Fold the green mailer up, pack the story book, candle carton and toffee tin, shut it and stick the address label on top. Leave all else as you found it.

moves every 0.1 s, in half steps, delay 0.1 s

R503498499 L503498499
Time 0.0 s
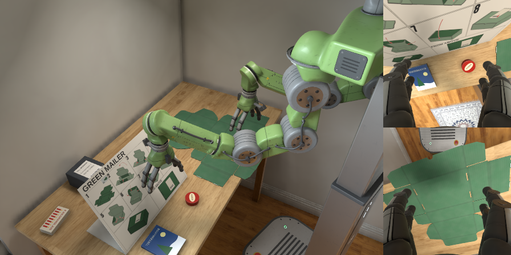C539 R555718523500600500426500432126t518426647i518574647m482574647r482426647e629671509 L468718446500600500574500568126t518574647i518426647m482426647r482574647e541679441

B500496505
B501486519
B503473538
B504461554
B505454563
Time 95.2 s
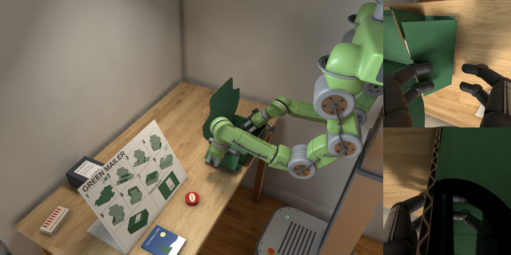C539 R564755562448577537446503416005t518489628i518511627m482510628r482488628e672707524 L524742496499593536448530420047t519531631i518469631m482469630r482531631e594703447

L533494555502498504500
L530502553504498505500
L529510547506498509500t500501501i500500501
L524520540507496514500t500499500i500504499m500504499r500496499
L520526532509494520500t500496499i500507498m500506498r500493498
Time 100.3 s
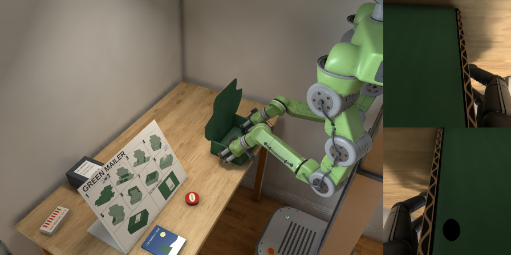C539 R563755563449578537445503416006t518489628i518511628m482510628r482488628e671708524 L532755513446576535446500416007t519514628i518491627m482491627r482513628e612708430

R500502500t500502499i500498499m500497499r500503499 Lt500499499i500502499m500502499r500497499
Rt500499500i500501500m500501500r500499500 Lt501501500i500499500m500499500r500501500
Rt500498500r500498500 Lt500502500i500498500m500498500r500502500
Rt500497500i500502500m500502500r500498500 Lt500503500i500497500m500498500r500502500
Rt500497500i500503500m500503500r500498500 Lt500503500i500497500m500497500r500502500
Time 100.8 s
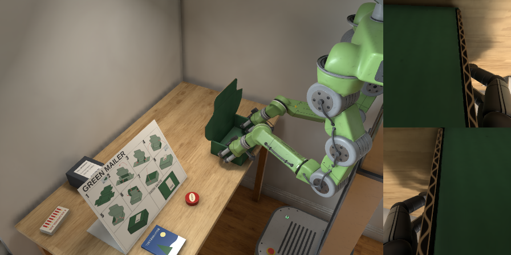C539 R563755563448577537445503416008t518488628i518512628m482511628r482487628e671708524 L532754513445576535446500416010t519515628i518490627m482489627r482514628e613708430

Rt500496500i500504500m500504500r500496500 Lt500503500i500497500m500497500r500503500
Lr500502500
Rt500497501i500503501m500504501r500497501 Lt500501501i500496502m500496502r500501501
Rt500498502i500503502m500504502r500498502 Lt500501502i500495503m500495503r500501502
R500496500499500497500t500497502i500503502m500504502r500497502 L499498497498500499500t500502502i500494503m500494503r500503502
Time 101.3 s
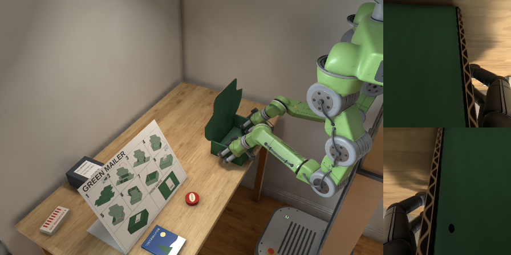C539 R563755563448577537445503416018t518483629i518517629m482516629r482483629e671708524 L532754513445576535445500416017t519518629i518485628m482485628r482517629e613708429

R503466499488500482500t500497501i500504501m500504501r500497501 L501468496488498482500i500495502m500495502r500503501
R504430501477502466500i500503501m500503501 L503434495473498464500t500502501
R506406499467500455500t500498500 L505408496468500450500r500502500
R507402497463496450500r500498500 L503406492466500447500i500498500m500499500
R508404505470480454500t500493500i500507500m500507500r500493500 L488416471469500452500t500506500i500493500m500493500r500507500
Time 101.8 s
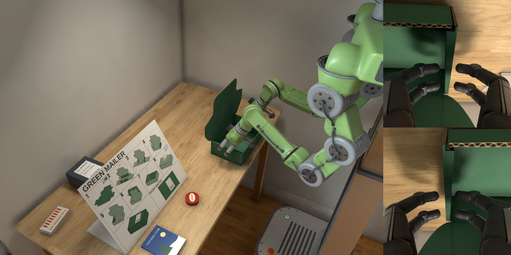C539 R565742562469593522447502416025t518479630i518521631m482521631r482480630e659705526 L533742511467592521446499416026t519521631i518480630m482480631r482520630e605706440

R514412516481460464500t500488501i500512501m500512501r500488501 L470434443476498460500t500512501i500488501m500488501r500512501
R520430525492444476500t500486507i500516509m500516509r500484509 L456462417486498474500t500514506i500484508m500484508r500516508
R522448529500438486500t500485513i500516514m500516514r500486514e482468512 L447486401493498488500t500515514i500482516m500482516r500518516e483466496
R524464530504434493500t500489513 L444500395496498495500t499515514i500486513m500486513r500514513
R521470533505432496500i500506507m500506507r500494507 L442502395497498498500t499515508i500485507m500485507r500515507
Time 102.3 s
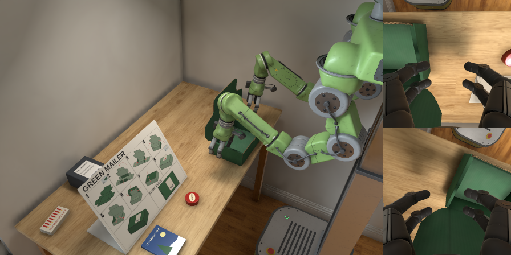C539 R570724567488599505485503401063t518461641i518540642m482540642r482461641e642693533 L524731493490599507446501416065t519539641i518459642m482459643r482541642e592696451

R520476535505432496500t500497503 L439504399497498498500t500516502i500483502m500483502r500517502
R520478535505434496500m500501501 L438504398t500520500i500480501m500480501r500520501
R520482532505434496500t500500499 L439504399496498499500t500518500i500483500m500483500r500517500
R521484530505432496500 L441502397496498499500i500490500
R521488533505432496500 L441500397t500505500
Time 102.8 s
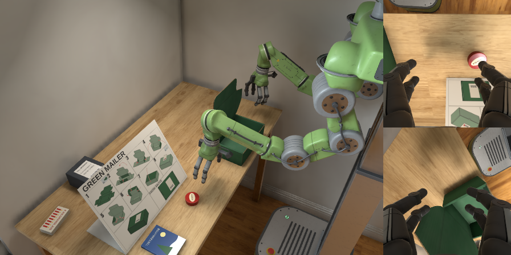C539 R575719575490599501544506410071t518457645i518544646m482543646r482457646e642685536 L509732467493600505447501415118t518567647i518433647m482434647r482566647e586693448

R521492533505432496500e494488513 L441502397498498499500
R521494533505432496500t500499501e493496515 L441502397497498498500
R520498532504432498500e494494513 L441502397t500499500e464492489
R520502532504434498500e497492512 L441500397496498499500
R521506533505434496500e496498514 L441502397
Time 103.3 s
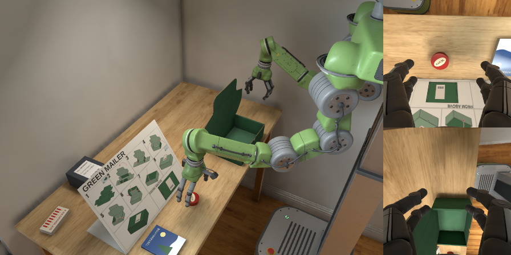C539 R580717584492600499587506451071t518456646i518544646m482543646r482457646e641681539 L494733441495600504448501414123t518569646i518431647m482431647r482569646e573690444

R521508533505432496500e494500513 L439500396497498498500
R520512532504432498500e497500512 L441502397
R519516534504432498500 L441500397497498501500
R520520532505432496500 L444500399497498501500e432464454
R521522533507434497500e499506509 L449498410497498501500e438456455
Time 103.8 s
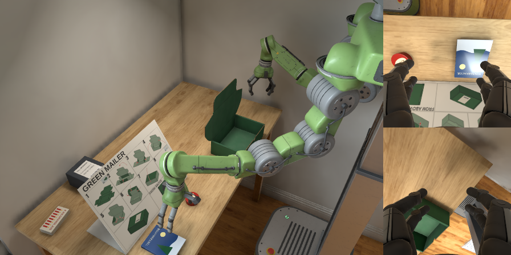C539 R584720592496600499600504509071t518456646i518544646m482543646r482457646e640681542 L479735415497600503450501414122t518569647i518431647m482431647r482569646e556684434

R521526533506434499500e499510509 L456498424497498501500e449460462
R521528533504434498500e499508509 L476498453e468478477
R520524532504438498500e499500509 L490496482e487492491
R515518521504460498500e499500504 Le498502499
Re500502500
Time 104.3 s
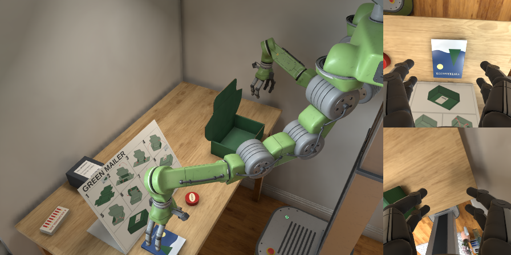C539 R589727600498600501579501561071t518456646i518544646m482544646r482457646e640681544 L471735402498600502450501413122t518569647i518431647m482431647r482569646e545676426

L503496499
hold
hold
hold
R504500501
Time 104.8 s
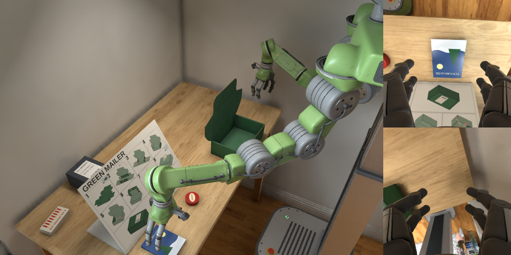C539 R589727601499600502578500563071t518456646i518544646m482543646r482457646e640681544 L471735402498600502450500413122t518569647i518431647m482431647r482569646e546677426

R507500500 L506496499
hold
L506496499
hold
hold
hold
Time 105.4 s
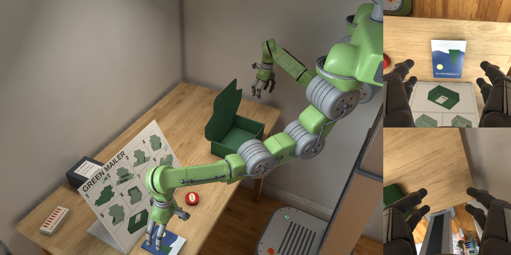C539 R590727601498600501578500563071t518456646i518544646m482543646r482457646e641682544 L471734402497600501450500413122t518569647i518431647m482431647r482569646e546677426

Lt500501500i500499500m500499500r500501500
Lt500502500i500498500m500497500r500503500
Lt500504500i500496500m500496500r500504500
Lt500504500i500496500m500496500r500504500
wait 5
Rt500496501i500504501m500504501r500495501
Rt500486503i500514503m500514503r500486503
Rt500478502i500524501m500522502r500478502
Rt500477499i500525499m500523500r500477500
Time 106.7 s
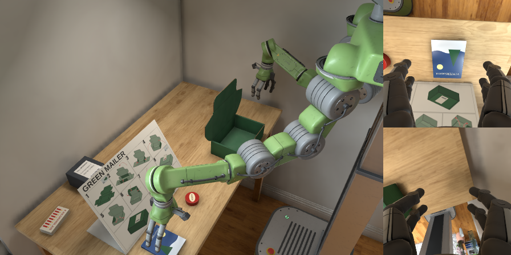C539 R590727601498600501578500563090t518447648i518553648m482553648r482447648e641682544 L471734402497600501450500413126t518574646i518426647m482426647r482574646e546677426

Rt500486499m500517498r500483498
Rt500491498
Rt500495499
Rt500497499
Rt500500499 L502502501t500496500i500503500m500503500r500496500
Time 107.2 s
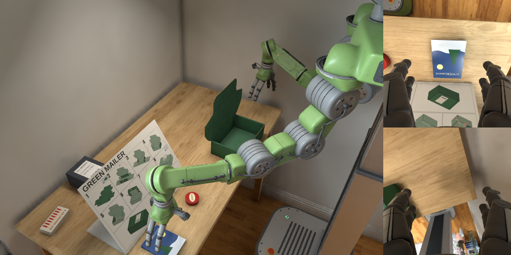C539 R590727601498600501578500563126t518425647i518573647m482573647r482427647e641682544 L471734402497600501450500413126t518574646i518426647m482426647r482574646e546677426

Rt500501500 L492530505498500499500t500494500i500505500m500505500r500494500
L484560506498500496500i500505500m500505500
L484578506498500496500t500496500i500505500m500505500r500495500
L490580505t500497500i500505500m500505500r500496500
L498572503498502499500t500497500
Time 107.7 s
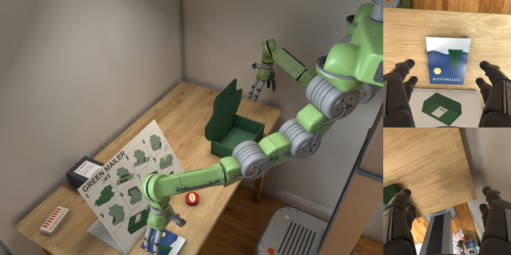C539 R590727601498600501578500563126t518426646i518573647m482573647r482427647e641682544 L468747403500600500450500413118t518567647i518433647m482433647r482566647e542678426

R504498501 L502556501t500500501i500503501m500503501r500496501
L503530499499500502500t500492502i500514502m500514502r500485502
Lt500501500i500501500m500501500r500498500
Lt500494501i500509501m500509501r500492501
Lt500501499i500495499m500495499r500504499
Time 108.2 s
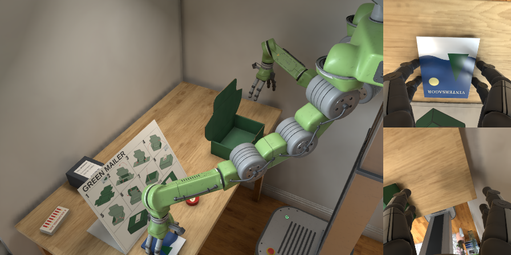C539 R590727601498600501578500563126t518426646i518573647m482573647r482427647e641681544 L468757403501600500450500413106t518563648i518441648m482441648r482558648e540680426

L502498501t500497499i500496499m500496499
Lt500497499
Lt500495499i500497499m500497499
Lt500495499
Lt500496500
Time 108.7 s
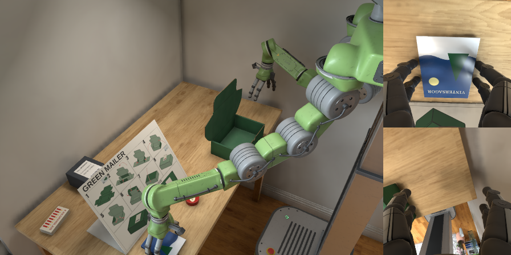C539 R590727601499600501578500563126t518426646i518573647m482573647r482427647e641681544 L468757403500600500450500413104t518557647i518438647m482438647r482561647e540680426

hold
hold
hold
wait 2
Lt500501500i500505501m500505501r500495501
Lt500493501i500518502m500518502r500483502
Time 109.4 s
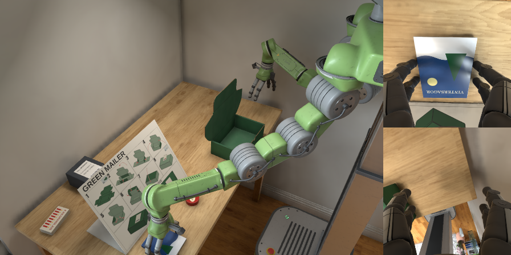C539 R590727601498600501578500563126t518426646i518573647m482573647r482427647e641681544 L468757403500600500450500413101t518554647i518437647m482437647r482561647e540680426

Lt500500499i500504500m500504500r500497500
Lt500505500i500496499m500496499r500504499
Lt500494501i500511501m500511501r500489500
Lt500483501i500527501m500527501r500473500
Lt500474498i500539497m500539497r500462496
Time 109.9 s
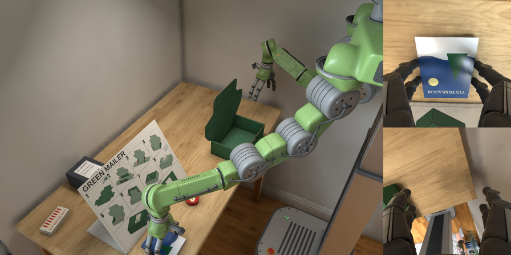C539 R590727601498600501578500563126t518426646i518573647m482573647r482427647e641681544 L468757403500600500450500413096t518555647i518443647m482443648r482555647e540680426

Lt500476498i500537497m500537497
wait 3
L502460501
L503422502
L506396509
L512394522
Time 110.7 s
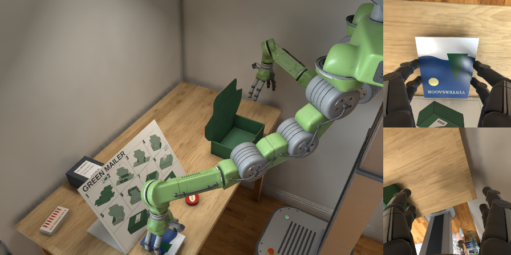C539 R590727601499600502578500563126t518426646i518573647m482573647r482427647e641681544 L468750403500600499450500413094t518554647i518444647m482444648r482554647e541679426

L522412550
L534440579
L546472599501502498500
L547486604
L553496606501502498500
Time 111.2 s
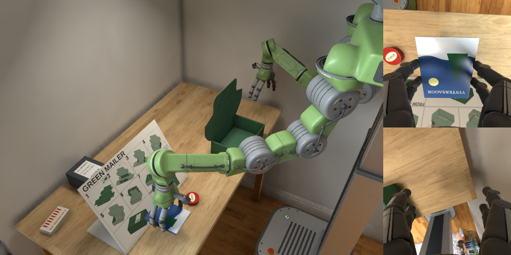C539 R590727601499600502578500563126t518426646i518573647m482573647r482427647e641681544 L474732417499600499450499414094t518554647i518444647m482444648r482554647e549679434

L554496604
L558498602501502498500
L559498600
L562498600
L564498599501502498500
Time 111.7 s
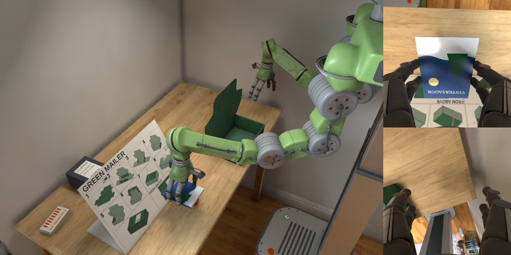C539 R590727601499600501578500563126t518426646i518573647m482573647r482427647e641681544 L487731443500600499448499414094t518554647i518444647m482444648r482554647e563685444

L567498599e552508527
L569498595e551506521
L572498592e548508517
L573498590501502498500e545510515
L575498590e543508511
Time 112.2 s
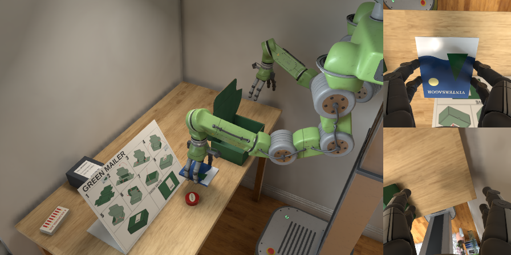C539 R590727601499600501578500563126t518426646i518573647m482573647r482427647e641681544 L503731468500600499448499415094t518554647i518444647m482444648r482554647e576688451

L576498588503502499500e540508512
L579498585503502499500e538506508
L580498583
L582496579501502498500
Re499502502 L585498579e526496505
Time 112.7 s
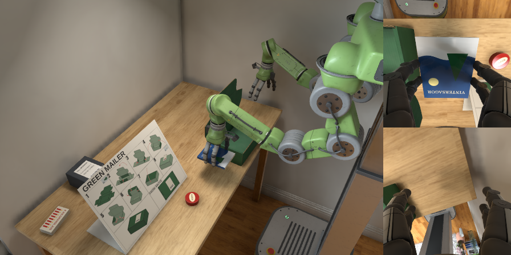C539 R590727601499600501578500563126t518426646i518573647m482573647r482427647e641681544 L522731490499600499446499416094t518554647i518444647m482444648r482554647e587690453

L581498581501502498500e517496511
L575500587e508500517
L563504594
L551506598
L538506592
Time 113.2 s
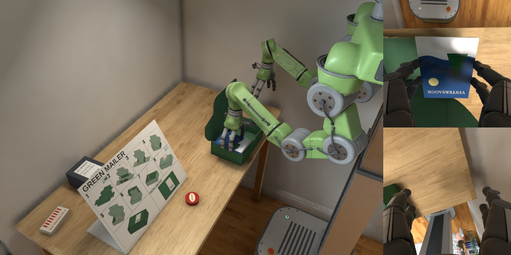C539 R590727601498600501578500563126t518426646i518573647m482573647r482427647e641682544 L542731512500600499445499416094t518554647i518444647m482444648r482554647e590691457

L528506575
L516502546503502499500
hold
hold
hold
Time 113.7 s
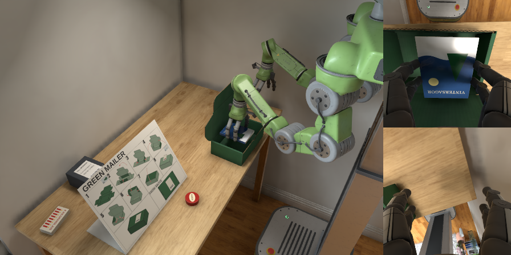C539 R590727601498600501578500563126t518426646i518573647m482573647r482427647e641682544 L548733528500600499444499417094t518554647i518444647m482444648r482554647e588691466

hold
hold
hold
L499500497
hold
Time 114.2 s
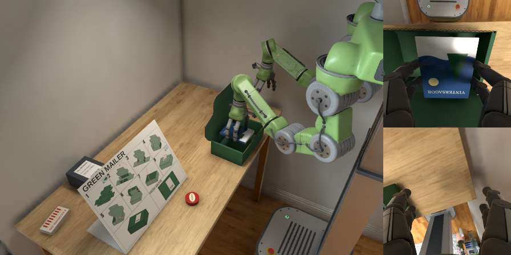C539 R590727601498600501578500563126t518426646i518573647m482573647r482427647e641682544 L547733528500600500444500417094t518554647i518444647m482444648r482554647e588692466

hold
hold
L498524499
L497552501
L497564501
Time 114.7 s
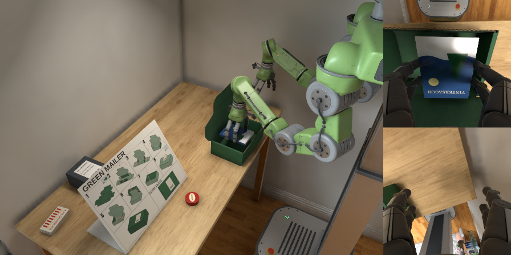C539 R590727601498600501578500563126t518426646i518573647m482573647r482427647e641681544 L547736528500600499444500417094t518554647i518444647m482444648r482554647e588693465

L498560499
L499558497
L501556498
L501550498
L502542497t500482500i500527500m500527500r500472499
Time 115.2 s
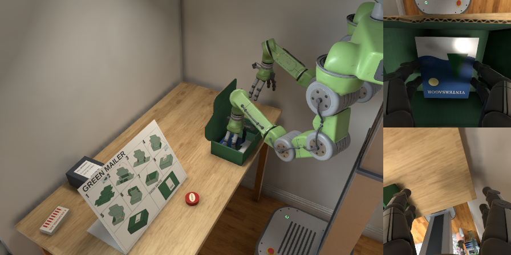C539 R590727601498600501578500563126t518426646i518573647m482573647r482427647e641682544 L547752528500600499445500417094t518554647i518444647m482444648r482554647e588700464

L501524498t500494501i500509501m500509501r500490501
Lt500501500i500499500m500499500r500501500
L502502497500498500500t500501500i500499500m500499500r500501500
Lt500501500i500498500m500498500r500501500
Lt500502500i500498500m500498500r500502500
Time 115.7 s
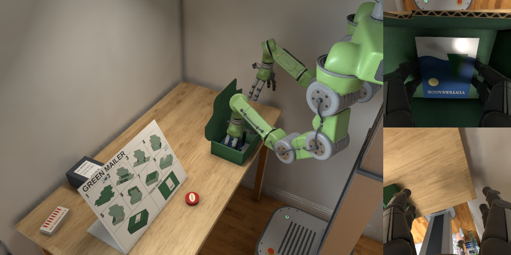C539 R590727601498600501578500563126t518426646i518573647m482573647r482427647e641682544 L547756528500600500445500416098t518556647i518442647m482442647r482556647e589702464

Lt500506500i500495500m500495500r500505500
Lm500494500r500506500
L501500498i500498499m500493499r500507499
Li500501499m500494499r500506499
Lm500495499r500502500
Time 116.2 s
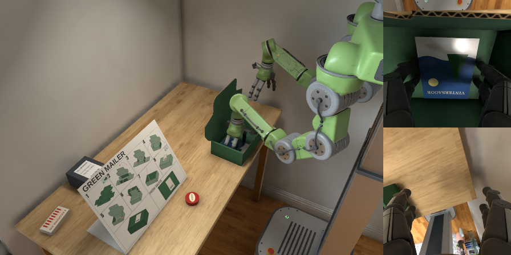C539 R590727601498600501578500563126t518426646i518573647m482573647r482427647e641682544 L547757528500600500445500416108t518562647i518438647m482436647r482563647e589702464

Lm500499500r500499500
Lm500503500
Li500499500m500505500r500498500
Li500500501m500502500r500501500
L501494498t500496500i500506501m500504501r500494501
L502462497t500499500i500502500m500502500r500498500
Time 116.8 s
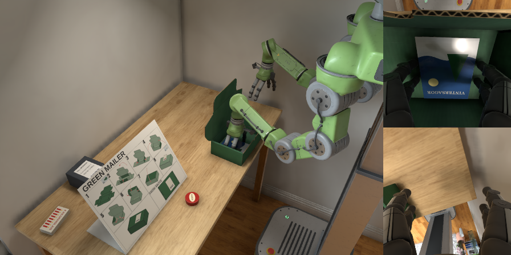C539 R590727601498600501578500563126t518426646i518573647m482573647r482427647e641682544 L547756528500600500445500416108t518562647i518438647m482437647r482563647e589702464

L503426495t500496501i500507501m500508501r500492501
L502400489t500502499i500496499m500500499r500502499
L501396479t500500499i500501499m500500499r500500499
L492414450t500495499i500506499m500504499r500495499
L481440419500496500500t500488500i500511500m500511500r500489500
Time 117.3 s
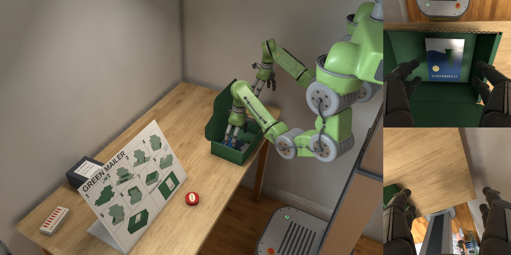C539 R590727601498600501578500563126t518426646i518573647m482573647r482427647e641681544 L547736525500600500445500416102t518560646i518442647m482440647r482559647e588696464

L462460404500480500500t500488500i500511500m500512500r500488500
L445468405501462503500t500491500i500505500m500505500r500495500
L432474413504446505500i500504500m500505500r500495500
L426474419504438505500t500505500i500506500m500506500r500494500
L423474421504434505500t500495500i500520498m500520498r500480498
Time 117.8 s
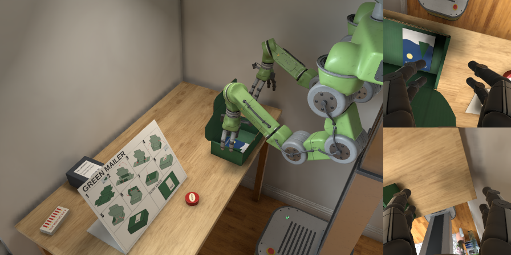C539 R590727601498600501578500563126t518426646i518573647m482573647r482427647e641681544 L534727503497600503471502404077t518546646i518454647m482452646r482547647e591692454

L424474419503434507500t500499500i500501500m500502500r500499500
L427476414505436508500t500494500i500502500m500504500r500498500
L431476412505440508500t500501500i500490501m500492501r500509501
L432476410504442505500i500494500
L435476410504442505500t500501500r500505500
